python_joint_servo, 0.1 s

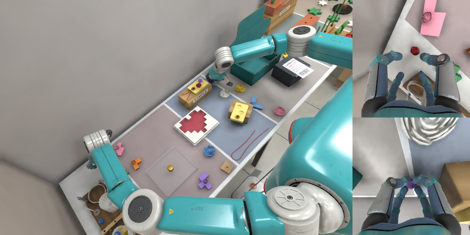R joints 75 26 -73 65 60 -75 20, 612 -132 17, 33 -10 -94, 76 61 20, 19, tips 0 -13 124, 14 0 124, 0 19 124, -19 0 124. L joints 63 61 -61 56 -109 69 -88, 614 533 60, 28 20 -94, -10 -97 -24, 52, tips 0 33 123, 33 0 123, 0 -33 123, -32 0 123. Torso joints 454. Base. Camera 110 453 822, 48 -30 -82, -67 -74 -12
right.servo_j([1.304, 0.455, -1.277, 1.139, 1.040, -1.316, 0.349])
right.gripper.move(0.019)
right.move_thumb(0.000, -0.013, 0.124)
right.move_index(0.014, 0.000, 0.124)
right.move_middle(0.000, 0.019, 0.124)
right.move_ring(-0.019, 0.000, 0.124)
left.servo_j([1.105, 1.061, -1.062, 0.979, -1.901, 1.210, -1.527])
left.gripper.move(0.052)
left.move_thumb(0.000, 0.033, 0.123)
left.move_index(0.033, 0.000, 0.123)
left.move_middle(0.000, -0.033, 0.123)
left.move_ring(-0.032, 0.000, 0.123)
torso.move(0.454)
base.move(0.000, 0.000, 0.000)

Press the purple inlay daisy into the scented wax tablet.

right.servo_j([1.303, 0.454, -1.277, 1.138, 1.041, -1.316, 0.348])
right.gripper.move(0.009)
right.move_thumb(0.000, -0.009, 0.121)
right.move_index(0.008, 0.000, 0.120)
right.move_middle(0.000, 0.010, 0.121)
right.move_ring(-0.010, 0.000, 0.121)
left.move_middle(0.000, -0.032, 0.123)
